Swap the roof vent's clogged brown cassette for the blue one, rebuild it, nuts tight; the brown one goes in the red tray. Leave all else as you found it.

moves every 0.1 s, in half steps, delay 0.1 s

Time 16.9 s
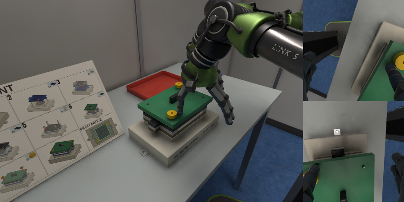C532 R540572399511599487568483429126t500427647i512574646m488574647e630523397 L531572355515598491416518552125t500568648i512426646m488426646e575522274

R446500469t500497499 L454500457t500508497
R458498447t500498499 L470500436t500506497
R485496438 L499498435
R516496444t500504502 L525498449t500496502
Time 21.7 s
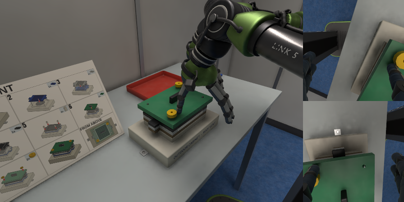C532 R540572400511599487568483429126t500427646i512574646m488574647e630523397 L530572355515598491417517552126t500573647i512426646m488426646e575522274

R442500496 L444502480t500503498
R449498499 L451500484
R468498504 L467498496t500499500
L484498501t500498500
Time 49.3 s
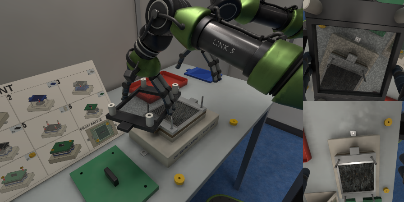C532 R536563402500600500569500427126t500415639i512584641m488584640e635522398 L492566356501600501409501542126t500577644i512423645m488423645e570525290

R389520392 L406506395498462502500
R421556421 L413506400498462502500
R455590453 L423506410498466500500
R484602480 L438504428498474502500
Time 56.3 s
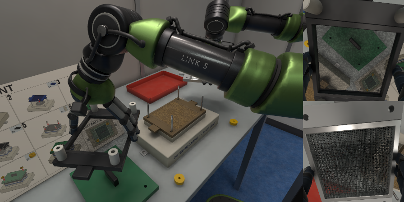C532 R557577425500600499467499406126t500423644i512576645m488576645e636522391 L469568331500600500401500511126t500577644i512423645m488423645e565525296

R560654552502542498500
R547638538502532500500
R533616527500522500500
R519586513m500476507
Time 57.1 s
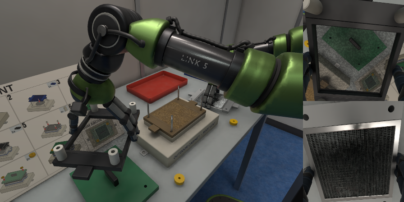C532 R569612436500600499441499419126t500423644i512576645m488576645e629523387 L469568331500600500401500511126t500577644i512423645m488423645e565525296

hold
hold
Rt500523507i500481506m500482506
Rt500507503i500494502m500494502
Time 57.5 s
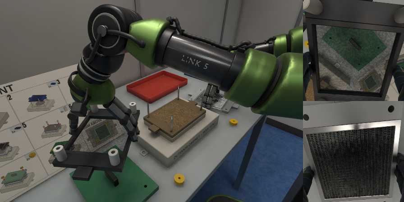C532 R569613436500600499441499419126t500423644i512576645m488576645e629523387 L469568331500600500401500511126t500577644i512423645m488423645e565525296

Rt500499500i500501500m500501500
R502502500t500498500i500502499m500502499
R502480498t500497499i500503498m500503498
R502452498t500497498i500504497m500504497
R502410498t500492495i500508495m500508495
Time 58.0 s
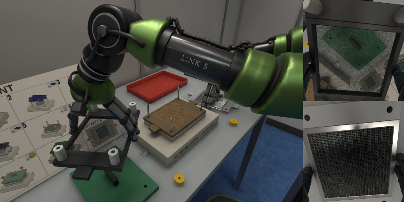C532 R569610436500600499441500419126t500419642i512580643m488580643e630523387 L469568331500600500401500511126t500577644i512423645m488423645e565525296

R504376499t500494496i500505497m500505497
R504348499t500497498
R504330497500498500500
R499320494500496500500t500501500
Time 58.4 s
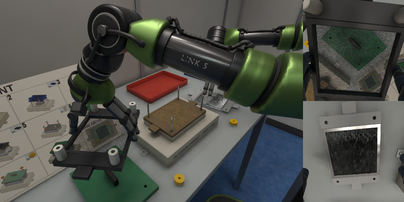C532 R569588436500600500441500419126t500413639i512584640m488584640e635521384 L469568331500600500401500511126t500577644i512423645m488423645e565525296

R491318485500490500500
R467332465500472500500
R442352439500452500500
R417394411500432500500
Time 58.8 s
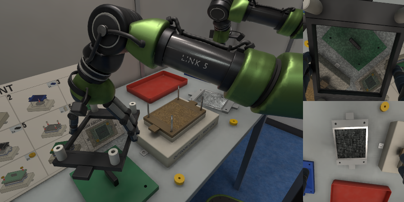C532 R566563433500600500449500414126t500414639i512585640m488584640e636521385 L469568331500600500401500511126t500577644i512423645m488423645e565525296

R399432392500420500500
R389466382500412500500
R384484376498408500500
R382494375498406500500
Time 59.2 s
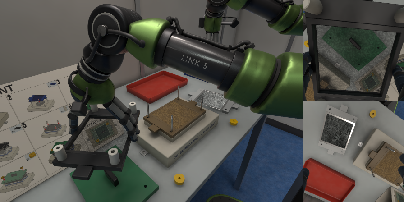C532 R547552415500600501496501400126t500414639i512585640m488584640e628524396 L469568331500600500401500511126t500577644i512423645m488423645e565525296

R380500375498406500500
R380508375498406500500
R385524378498408502500
R402560396498422502500
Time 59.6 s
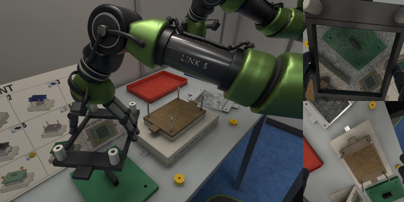C532 R528553395501600501546500411126t500414639i512585640m488584640e616525397 L469568331500600500401500511126t500577644i512423645m488423645e565525296

R424600418498438502500
R456626449498462502500
R479634473498480502500
R496624491
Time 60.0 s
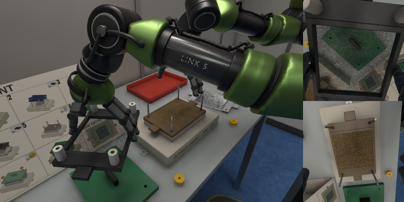C532 R518568385501600501567500426126t500414639i512585640m488584640e612525396 L469568331500600500401500511126t500577644i512423645m488423645e565525296

R502612498
R502598500
R502588500
R502574500
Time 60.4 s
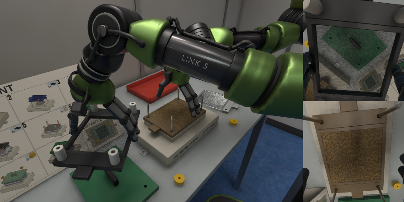C532 R518588384500600500569500428126t500414639i512585640m488584640e612525396 L469568331500600500401500511126t500577644i512423645m488423645e565525296

R502558500 Lt500468508i500524507m500524507
R502536500
hold
hold
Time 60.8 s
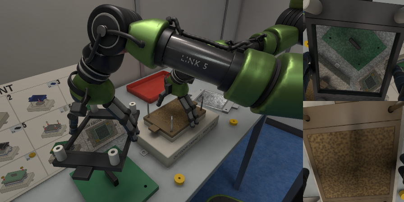C532 R518595384500600500569500427126t500414639i512585640m488584640e612525396 L469568331500600500401500511126t500576644i512423645m488423645e565525296

hold
R504500499
hold
Rt500507504i500492505m500492505
R502498500500498500500t500510506i500488506m500488506
Rt500510506i500488506m500488506
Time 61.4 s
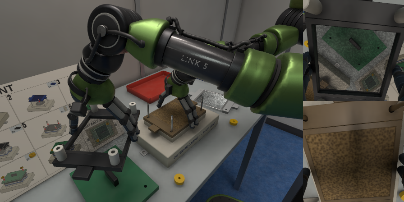C532 R518596384500600500569500428126t500419642i512579644m488579644e612525396 L469568331500600500401500511126t500576644i512423645m488423645e565525296

Rt500503502i500494502m500494502
Rt500506502m500495502
Rt500517505i500488504m500487504
Rt500527507i500480506m500480506
hold
Rt500533509i500472507m500471507
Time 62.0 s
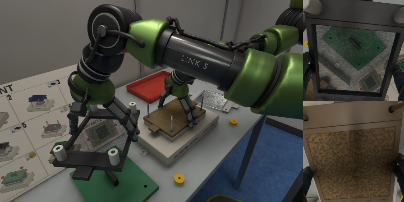C532 R518596384500600500569500428126t500423643i512577644m488576645e612525396 L469568331500600500401500511126t500576644i512423645m488423645e565525296

R502500500
hold
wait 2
R502498502
R502492502
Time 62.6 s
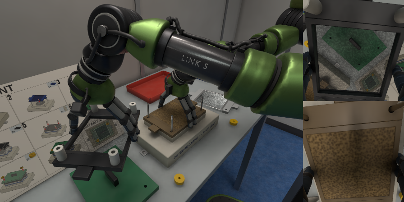C532 R518595384499600501569501428126t500423644i512576645m488576645e612525396 L469568331500600500401500511126t500576644i512423645m488423645e565525296

R502486502
R500478500
R500474500
R500472500
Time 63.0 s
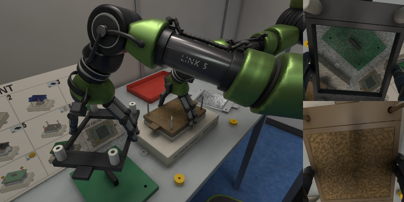C532 R518593384500600500569500428126t500423644i512576645m488576645e612525396 L469568331500600500401500511126t500576644i512423645m488423645e565525296

R502474500
R502474500
R502474500
R502474500
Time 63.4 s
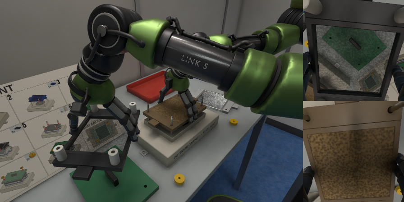C532 R518590384500600500569500428126t500423644i512576645m488576645e613525396 L469568331500600500401500511126t500576644i512423645m488423645e565525296

R502472500
R502472500
R502472500
R502472500
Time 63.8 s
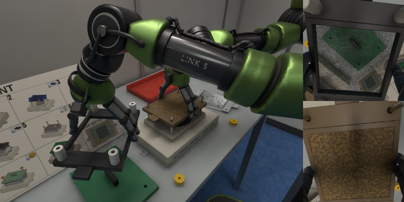C532 R518586384500600500569500428126t500423644i512576645m488576645e613525396 L469568331500600500401500511126t500576644i512423645m488423645e565525296

R502472500
R502474500
R502474500
R502474500
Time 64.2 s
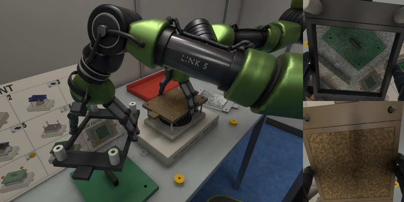C532 R518581384500600500569500428126t500423644i512576645m488576645e613525396 L469568331500600500401500511126t500576644i512423645m488423645e565525296

R500474500t500531508i500472507
R502474500
R502472500
R502468500
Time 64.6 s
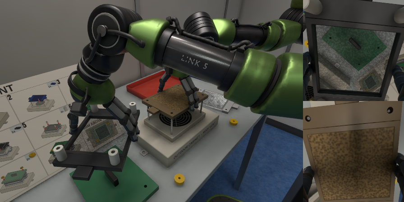C532 R518577384500600500569500428126t500423644i512576645m488576645e613525396 L469568331500600500401500511126t500576644i512423645m488423645e565525296

R502458500
R499442518
R494422548
R488422590500502500500
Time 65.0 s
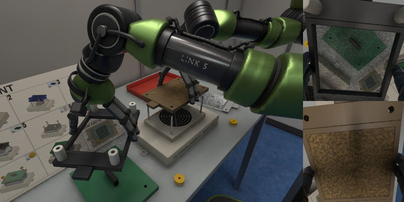C532 R517569387500600500570500428126t500422644i512576645m488576645e613525396 L469568331500600500401500511126t500576644i512423645m488423645e565525296

R482440629
R479468658
R478492673
R477514677
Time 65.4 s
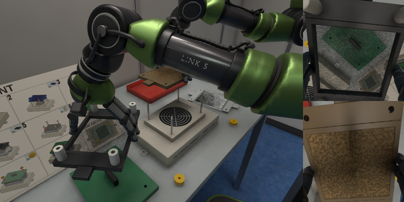C532 R514562409500600499569499428126t500422644i512576645m488576645e610525396 L469568331500600500401500511126t500576644i512423645m488423645e565525296

R479534676
R478554671504502499500
R480574662
R481590654
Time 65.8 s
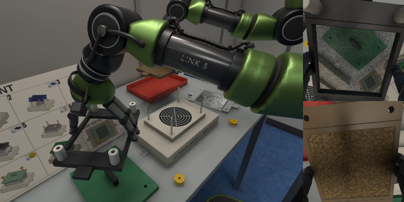C532 R509569437501600500569499427126t500422644i512576645m488575645e603525399 L469568331500600500401500511126t500576644i512423645m488423645e565525296

R482602648
R481608644
R483610641
R484610625
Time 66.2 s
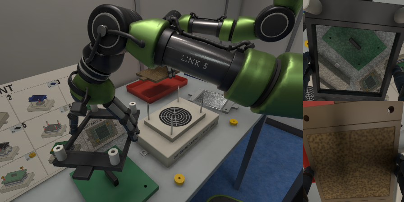C532 R506586461501600500568499427126t500422644i512575645m488575645e593523406 L469568331500600500401500511126t500576644i512423645m488423645e565525296

R489610597
R493604564
R498596533
R500580510
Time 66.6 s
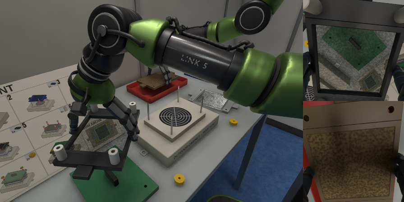C532 R504603475501600500568499427126t500422644i512575645m488575645e583519415 L469568331500600500401500511126t500576644i512423645m488423645e565525296

R502562500
R501540496
R502520498
Lt500470508i500526507m500525507
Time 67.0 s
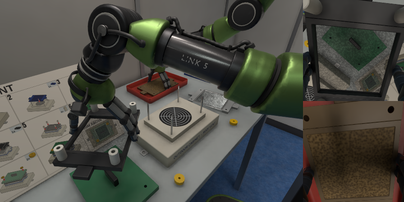C532 R504611475501600500568500427126t500422644i512576645m488576645e579517418 L469568331500600500401500511126t500576644i512423645m488423645e565525296

R504506497500502502500
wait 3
Rt500523507i500479506m500478506
R504506497502500502500t500507503i500493503m500493503
Rt500499500i500501500m500501500
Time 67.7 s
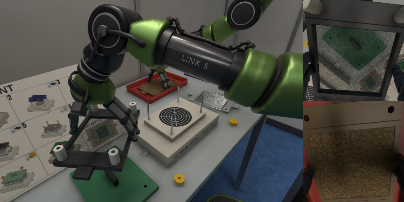C532 R504612475501600500568500427126t500422643i512576645m488576645e579516418 L469568331500600500401500511126t500577644i512423645m488423645e565525296

R504502497t500498500i500502500m500502500
R503482495t500498499i500503499m500503499
R505456495t500497498i500504498m500504498
R503426495t500492494i500509494m500509494
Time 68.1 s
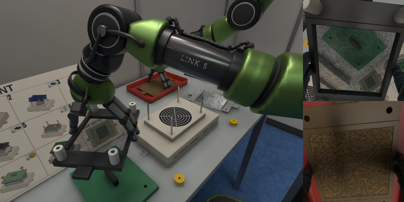C532 R504611475500600500568500427126t500419642i512579644m488579644e579517418 L469568331500600500401500511126t500577644i512423645m488423645e565525296

R506402497500502500500t500494496i500506496m500507496
R506376499500504500500t500497498m500504497
R515360505500508500500t500501501m500501500
R542362521500526500500t500501501m500499500
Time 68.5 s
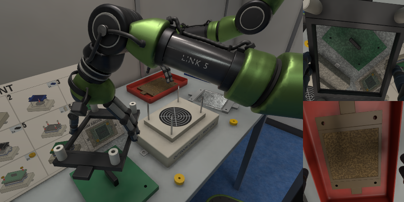C532 R504592475500600501567501426126t500413639i512585640m488586640e586520413 L469568331500600500401500511126t500577644i512423645m488423645e565525296

R576380537498546500500i500499500
R609424554498566500500
R630466566500578500500
R643504572500586500500
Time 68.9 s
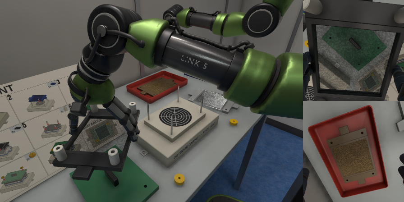C532 R516577481499600500546500411126t500414639i512584640m488584640e591522412 L469568331500600500401500511126t500577644i512423645m488423645e565525296

R646524576500588498500
R648538577500590498500
R646544578500590498500
R648550577502590498500
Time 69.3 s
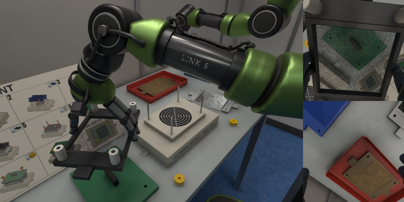C532 R539580494499600500499500400126t500414639i512584640m488584640e597523412 L469568331500600500401500511126t500577644i512423645m488423645e565525296

R648550575502590500500
R645550574502588498500
R637548571500582498500
R614540559500568498500
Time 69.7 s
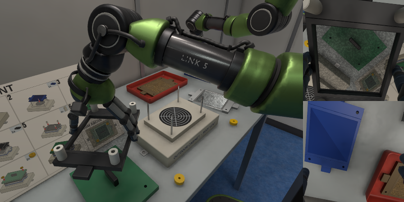C532 R565589507499600500446499416126t500414639i512584640m488584640e598522418 L469568331500600500401500511126t500577644i512423645m488423645e565525296

R587530543502552500500
R553518525502532498500
R528508511
hold
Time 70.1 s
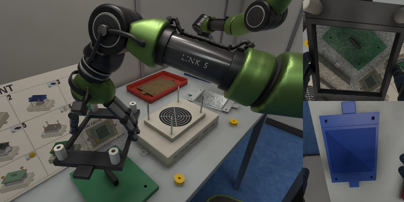C532 R576594513500600500428500430126t500414639i512584640m488584640e599520424 L469568331500600500401500511126t500577644i512423645m488423645e565525296

hold
hold
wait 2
R500498498
hold
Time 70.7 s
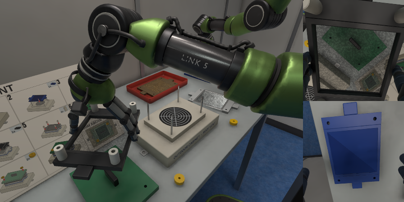C532 R576594514501600500428500431126t500414639i512584640m488584640e598520424 L469568331500600500401500511126t500577644i512423645m488423645e565525296

R499498496
hold
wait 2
R500524498500500502500
R500552498
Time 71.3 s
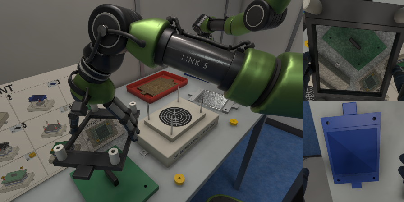C532 R576594513500600500428500431126t500414639i512584640m488584640e598520424 L469568331500600500401500511126t500577644i512423645m488423645e565525296

R500578500500502502500
R502588500
R502578498
R502560498
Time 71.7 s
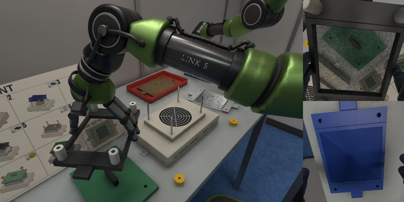C532 R576606514500600500428500431126t500414639i512584640m488584640e596518429 L469568331500600500401500511126t500577644i512423645m488423645e565525296

R502534498
R502516498
hold
hold
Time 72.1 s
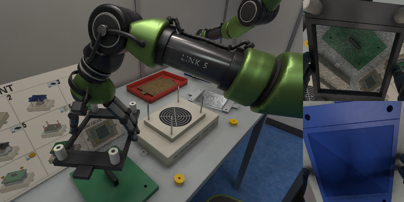C532 R576612513500600500427500431126t500414639i512584640m488584640e595517431 L469568331500600500401500511126t500577644i512423645m488423645e565525296

hold
Rt500506504i500498502m500497502
R500496498500498500500t500514506i500491506m500490506
Rt500514505i500490506m500490506
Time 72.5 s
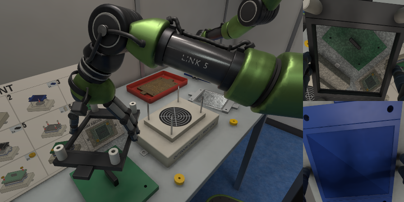C532 R576612513500600500428500431126t500420643i512582642m488581642e595517431 L469568331500600500401500511126t500577644i512423645m488423645e565525296

Rt500512503i500489505m500490505
R502498498t500507503i500499500m500499500
Rt500514505i500493502m500494502
Rt500522507i500487505m500487505
Rt500523507i500483506m500484506
Rt500523506m500483506
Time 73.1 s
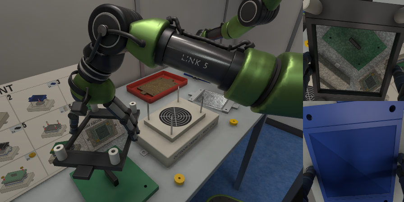C532 R576612514500600500428500431126t500427645i512580643m488580643e595517431 L469568331500600500401500511126t500577644i512423645m488423645e565525296

Rt500522505i500482506m500482506
hold
Rt500521505
R502498498
R502492498
R499474494
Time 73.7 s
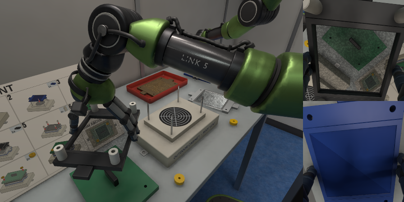C532 R576612513500600500428500431126t500427645i512579643m488579643e595517431 L469568331500600500401500511126t500577644i512423645m488423645e565525296

R495450485500496502500
R482422455500486500500
R468402420500474500500
R454386392500464500500
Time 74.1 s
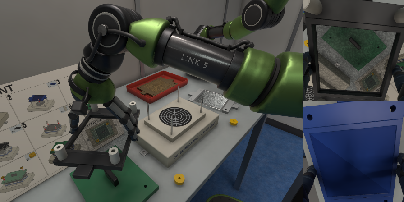C532 R573602508500600500432500426126t500427645i512579643m488579643e599521421 L469568331500600500401500511126t500577644i512423645m488423645e565525296

R448378379500458500500
R445378372500456500500
R444380370498454500500
R441392362498452500500
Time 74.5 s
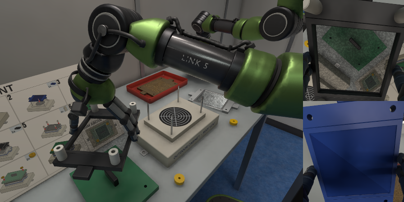C532 R564583488500600501452501412126t500427645i512579643m488579643e607525403 L469568331500600500401500511126t500577644i512423645m488423645e565525296

R438404357498450500500
R434430345498446500500t500520505i500481506m500482506
R431454340498444500500
R428478334498442500500
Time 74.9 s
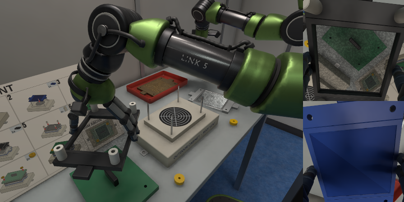C532 R554570464500600501479501402126t500427645i512579643m488579644e616525392 L469568331500600500401500511126t500577644i512423645m488423645e565525296

R425492332498442500500
R425502331498442500500
R425506331498440500500
R425508331498440502500
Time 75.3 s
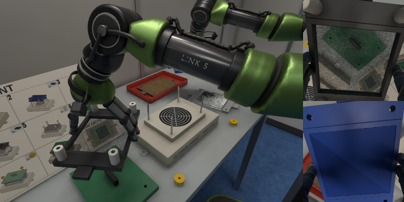C532 R542569438501600501511501401126t500426645i512579643m488579644e624524391 L469568331500600500401500511126t500577644i512423645m488423645e565525296

R425508331496440503500
R425508329496440501500
R425508329496442501500
R425506332498442500500
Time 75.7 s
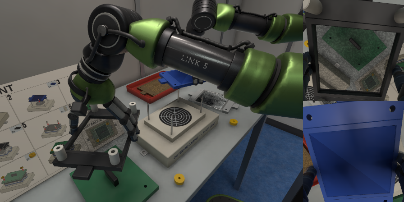C532 R529570411500600500543500410126t500426645i512579643m488579644e623525396 L469568331500600500401500511126t500577644i512423645m488423645e565525296

R429506340498446500500
R442506366498454502500
R455504398496464503500
R475502437
